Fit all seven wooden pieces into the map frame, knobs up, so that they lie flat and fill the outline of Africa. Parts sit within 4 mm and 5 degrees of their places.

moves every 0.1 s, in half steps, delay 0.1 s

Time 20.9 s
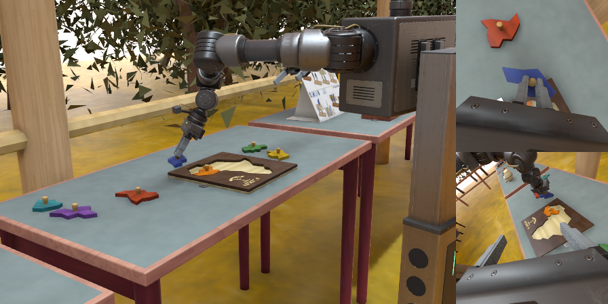C515 R553557726437547438441522577110e656544768 L453613673449585489478500597015e486521628

L554512595500512500500
L551524588500508500500
L538540565
L523548538
L508542514503502501500
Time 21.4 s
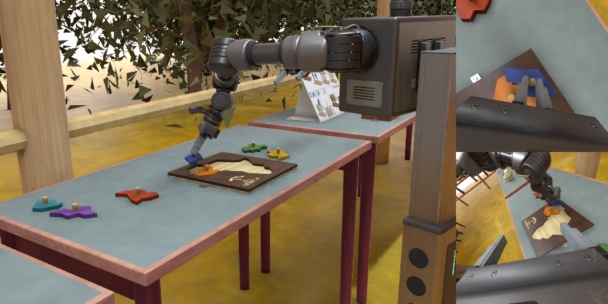C515 R553557726437547438441522577110e656544768 L465619693449585492485500599015e496527647

L501530504
L499516498
hold
hold
hold
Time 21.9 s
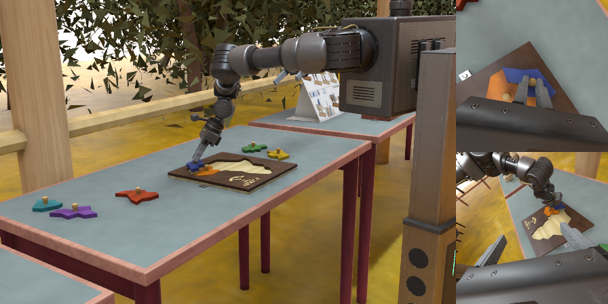C515 R553557726437547438441522577110e656544768 L465624694448585493486499599015e498532649

hold
hold
hold
hold
hold
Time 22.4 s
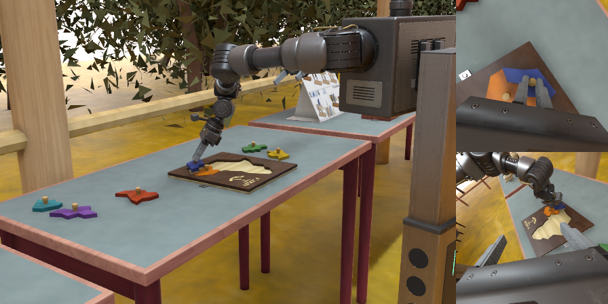C515 R553557726437547438441522577110e656544768 L466624694448585493486499599015e498532649

hold
L502502499
L501504497
L501508497
L501510497
L502512499
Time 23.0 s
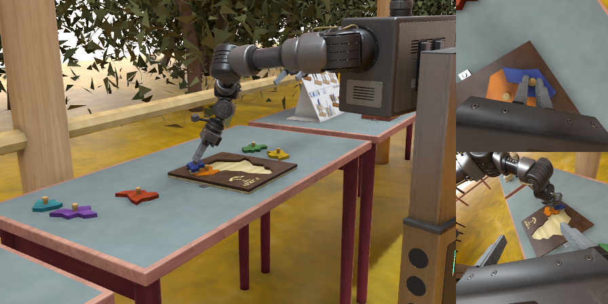C515 R553557726437547438441522577110e656544768 L466625694448585493486499599015e498532648

L500510500
L500510500
L500508500
L500508500
L500506500
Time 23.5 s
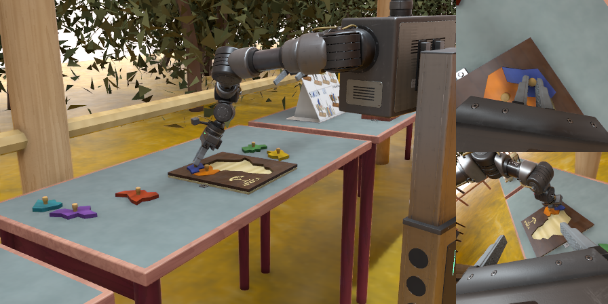C515 R553557726437547438441522577110e656544768 L466628694448585493486499599015e499535649

L500504500
L500502500
hold
hold
L502500499500498500517
hold
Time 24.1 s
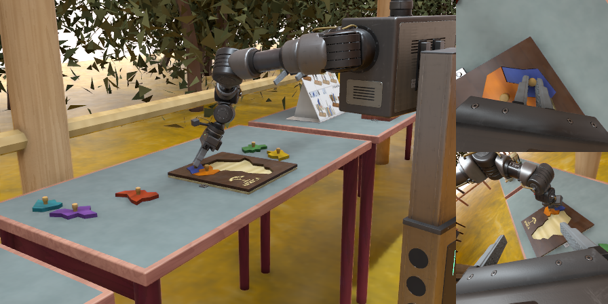C515 R553557726437547438441522577110e656544768 L466629694448585493486499599015e499535649

L500500500500500500500
hold
hold
hold
L500492500
L500480500
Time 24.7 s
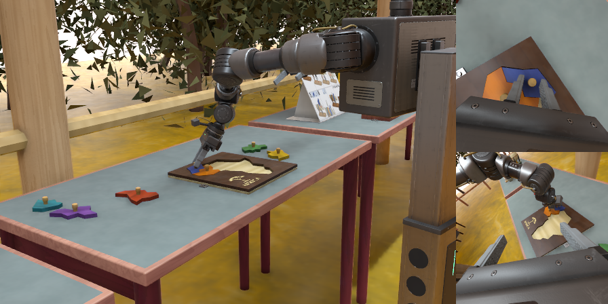C515 R553557726437547438441522577110e656544768 L466629694448585493486499599032e500535649

L495462491
L485444478500498500500e479454480
L468446455500492500500
L449462428500482500500
L439484408499476498500
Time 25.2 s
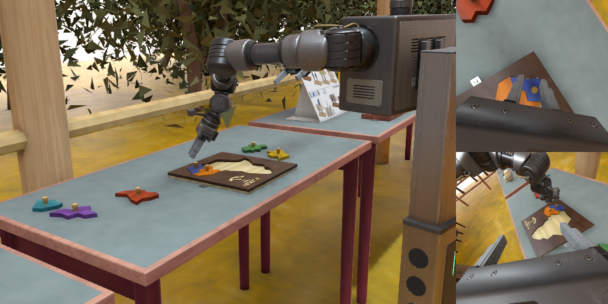C515 R553557726437547438441522577110e656544768 L461618688448585491482499598032e495527645

L433494404500472500500
L432500402498472501500
L432500400498470501500
L435498403498472501500
L435498403500472500500
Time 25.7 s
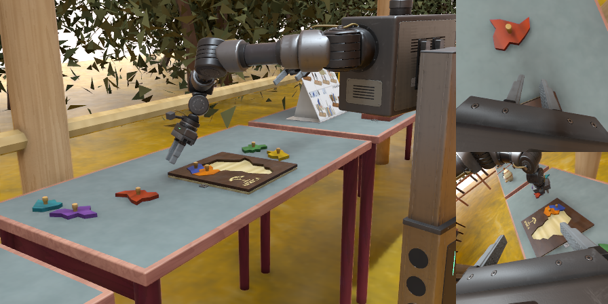C515 R553557726437547438441522577110e656544768 L444617663452585478458500591032e487526629

L435500403500472500500
L432500402498472501500
L437508409498474501500
L442518417500478500500
L456528436500484500500
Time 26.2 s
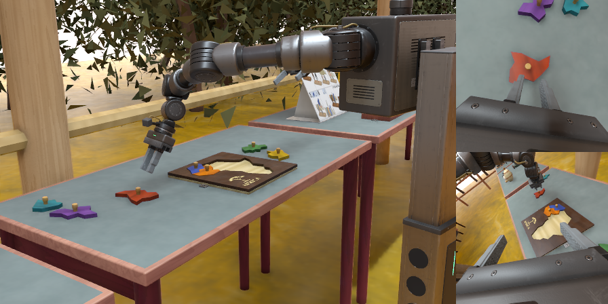C515 R553557726437547438441522577110e656544768 L428618639459585467438501579032e483528618

L474532461
L491526486
L497514499501500502500
hold
hold
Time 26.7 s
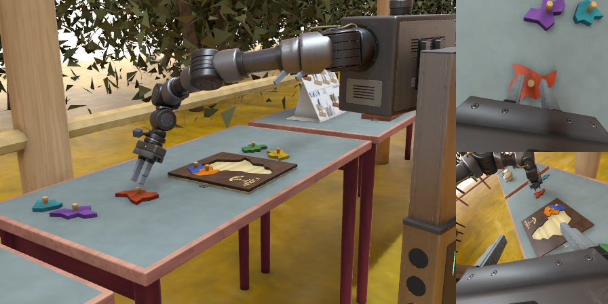C515 R553557726437547438441522577110e656544768 L423624632461585465434500575032e483534616

hold
L500514500
L498528501
L499538503
L501532502
